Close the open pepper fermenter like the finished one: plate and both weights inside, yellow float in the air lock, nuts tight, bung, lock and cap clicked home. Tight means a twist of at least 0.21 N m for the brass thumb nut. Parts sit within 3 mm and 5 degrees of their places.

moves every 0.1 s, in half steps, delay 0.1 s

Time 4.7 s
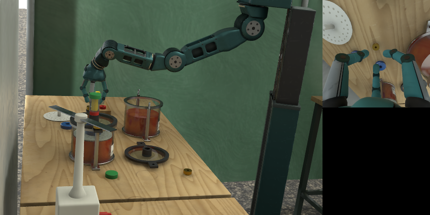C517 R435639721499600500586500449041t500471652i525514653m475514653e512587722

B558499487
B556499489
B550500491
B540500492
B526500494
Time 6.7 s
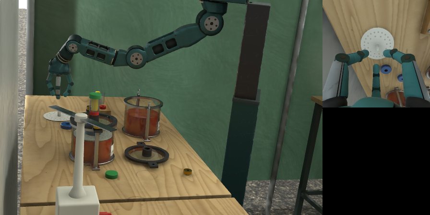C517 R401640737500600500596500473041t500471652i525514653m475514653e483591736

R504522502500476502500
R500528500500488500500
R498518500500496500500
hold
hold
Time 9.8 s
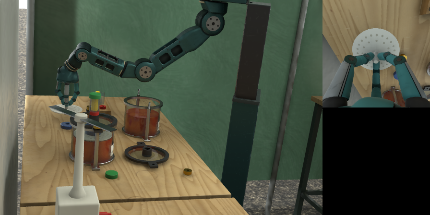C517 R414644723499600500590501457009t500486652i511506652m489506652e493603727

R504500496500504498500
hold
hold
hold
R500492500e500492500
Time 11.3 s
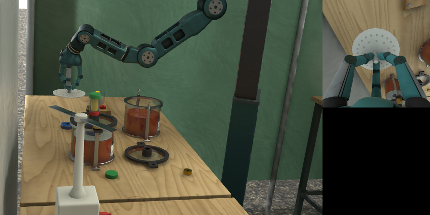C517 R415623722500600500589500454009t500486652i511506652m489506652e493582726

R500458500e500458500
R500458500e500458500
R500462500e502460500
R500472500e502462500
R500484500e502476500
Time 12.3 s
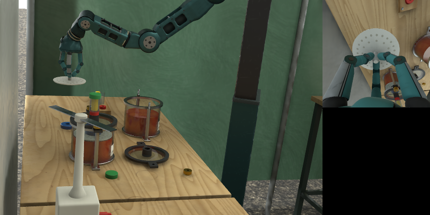C517 R415612722500600500589500454009t500486652i511506652m489506652e493570726

R512498499
R526498496500498500500
R555498492500494500500
R585498489500492500500
R607498486500490500500
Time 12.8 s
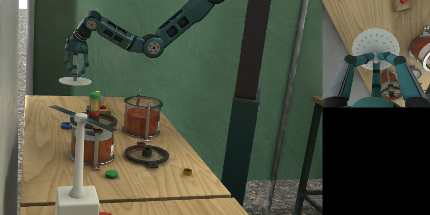C517 R426611720500600500590500457009t500486652i511506652m489506652e502579727

R618498485500488500500
R624498484500488498500
R624498484500488498500
R624498486500488498500
R624498486500488500500
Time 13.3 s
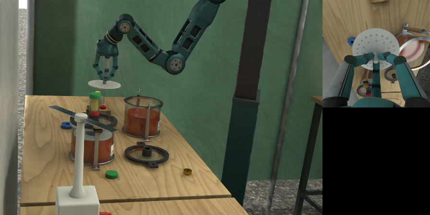C517 R462611715499600500595501468009t500486652i511506652m489506652e526593728

R624498486500490500500
R624498486500490498500
R611498489500490498500
R595500491500494496500
R565510493
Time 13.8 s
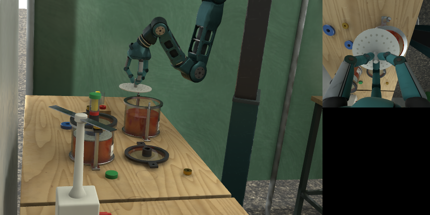C517 R490610712498600500597502475009t500486652i511506652m489506652e547599734

R534522497
R512522499
R502510498500498498500
hold
R500500500
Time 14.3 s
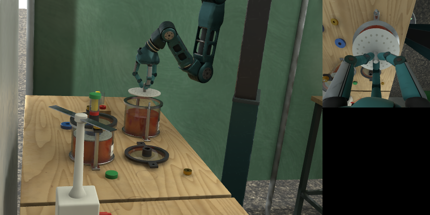C517 R495614711500600500597500476009t500486652i511506652m489506652e552599737

hold
R500510502
R500528502
R500538502
R500536502
R500534502
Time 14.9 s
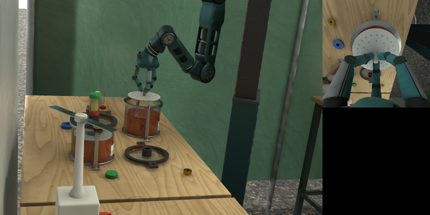C517 R495620711500600500597500476009t500486652i511506652m489506652e556599740

R500538500
R500540500
R500538500
R500534500
R500530500
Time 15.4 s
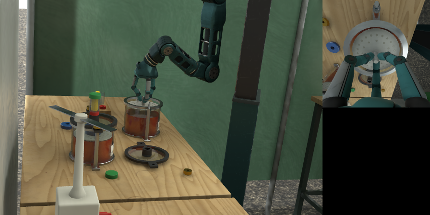C517 R495632712500600500597500476009t500486652i511506652m489506652e561599743

R500524500
R500520500
R500514500
hold
Ri475485482m525485482
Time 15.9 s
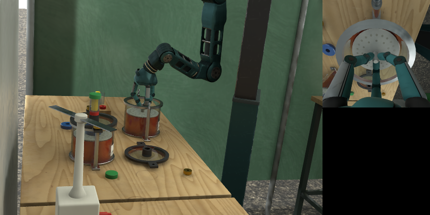C517 R495636711500600500597500476009t500486652i511506652m489506652e562599744

hold
Rt500520489i476486483m523486483
Rt500510495i488493493m512493493
R500498500t500499500i499500500m501500500
Ri501500500m499500500
Rt500499500i501501500m499501500
Rt500499499i501501499m499501499
Rt500497499i502501499m498501499
Rt500491500i509505500m491505500
Rt500486500i513508500m487508500
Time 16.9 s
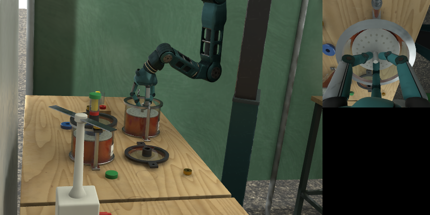C517 R495636711500600500597500476020t500479652i515509652m485509652e562599744

Rt500484501i516509501m484509501
Rt500483500i516509500m484509500
Rt500483500i516509500m484509500
Rt500486500i514508500m486508500
hold
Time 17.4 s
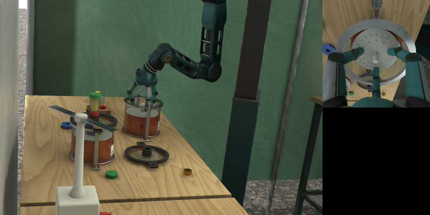C517 R495636711500600500597500476074t500453653i538522652m461522652e562599744

hold
Rm497502500
Ri503502500m497502500
Rm496502500
hold
Ri504502500m495503500
hold
R502488500m495503500
R502470500i504503500
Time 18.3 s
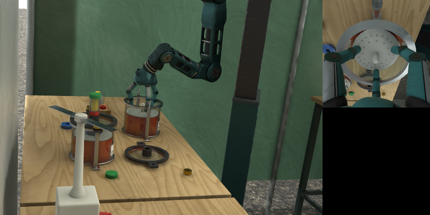C517 R494635712500600500597500476082t500450653i542524653m458525653e562599744

R494452498m495503500
R484438497500502500500i501501500m499501500
R456444493i499499500m502499500
R421462486502504500500i498499500
R393482480504504498500
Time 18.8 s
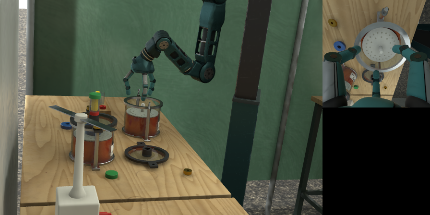C517 R485622710500600500597500475086t500450653i545526653m455526653e549599735

R381498479502504498500
R381516479500504500500
R383532479500504502500
R391548479500506502500
R397564480498506502500
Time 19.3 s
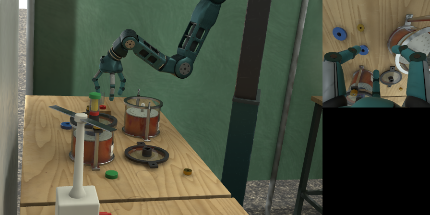C517 R453628705502600502596499470085t500450653i544525653m456526653e525592725

R409574481498504504500
R423578482498504504500
R447570486498504504500
R473556492
R492536497498500504500
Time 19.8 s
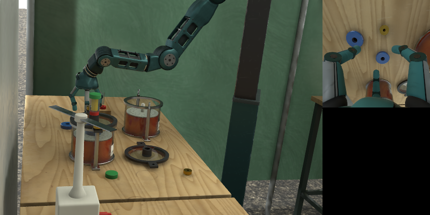C517 R435646701501600500594499467085t500450653i544525653m456526653e512585721

hold
hold
hold
hold
B505500500
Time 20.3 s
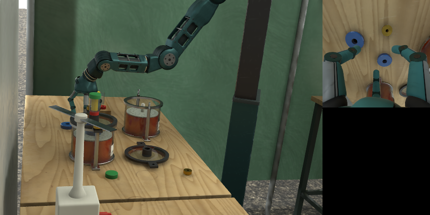C517 R435648701500600500594500467085t500450653i544525653m456526653e513585721

B519500500
B533500499
B541500499
B538500499
B526500499
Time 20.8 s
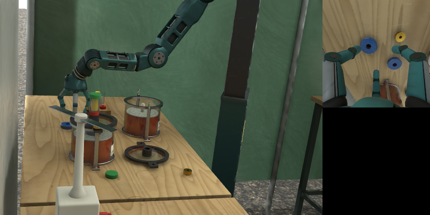C517 R419648705500600500594500467085t500450653i544525653m456526653e497585725

hold
hold
hold
hold
hold
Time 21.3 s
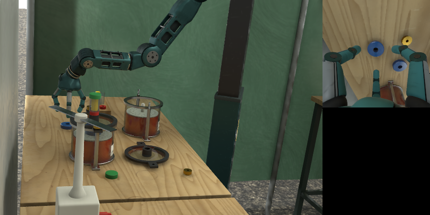C517 R419647705499600500594501467085t500450653i544525653m456526653e494585725

hold
hold
hold
R508496499
hold
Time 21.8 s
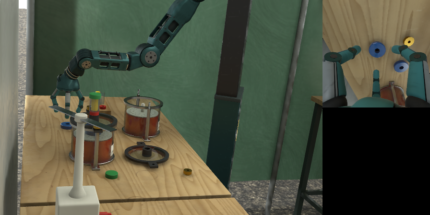C517 R417648705500600500594500467085t500450653i544525653m456526653e494585725

R500510500t500504500i496498500m504498500
R500536498t500505500
R502552496t500505500i496497500m504498500
R506550496t500505500i496497500m504497500
R506538498t500505500i496497500m504497500
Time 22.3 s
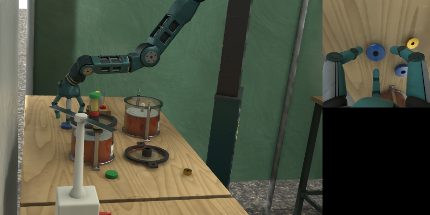C517 R418657704500600500594500467074t500455653i539523653m460523653e494585725

R504528498t500506500i495497500m505497500
R500518500t500506500i495497500m505497500
Rt500506500i495497500m505497500
Rt500500499i495497500m505497500
Rt500498500i495497500m505497500
